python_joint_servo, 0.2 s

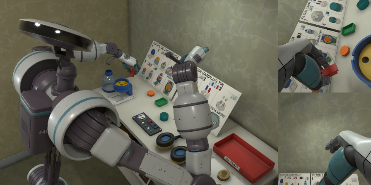R joints 56 35 -18 134 40 -71 71, 641 -70 560, 39 74 -55, 89 -15 43, 119, tips 21 -14 152, 30 130 154, 6 130 155. L joints 56 69 -49 84 95 -38 -59, 755 539 154, 36 17 -92, -61 78 -10, 16, tips 21 -40 153, 34 -76 155, 9 -77 154. Torso joints 534. Camera -253 -874 1193, 49 65 -58, 80 -60 0
right.servo_j([0.983, 0.603, -0.309, 2.330, 0.704, -1.234, 1.233])
right.gripper.move(0.119)
right.move_thumb(0.021, -0.014, 0.152)
right.move_index(0.030, 0.130, 0.154)
right.move_middle(0.006, 0.130, 0.155)
left.servo_j([0.983, 1.202, -0.859, 1.470, 1.654, -0.672, -1.027])
left.gripper.move(0.016)
left.move_thumb(0.021, -0.040, 0.153)
left.move_index(0.034, -0.076, 0.155)
left.move_middle(0.009, -0.077, 0.154)
torso.move(0.534)

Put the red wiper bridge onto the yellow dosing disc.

right.servo_j([0.984, 0.602, -0.310, 2.329, 0.703, -1.234, 1.232])
left.servo_j([1.007, 1.223, -0.841, 1.493, 1.734, -0.827, -1.164])
left.gripper.move(0.001)
left.move_thumb(0.025, -0.071, 0.141)
left.move_index(0.031, -0.060, 0.149)
left.move_middle(0.008, -0.064, 0.148)
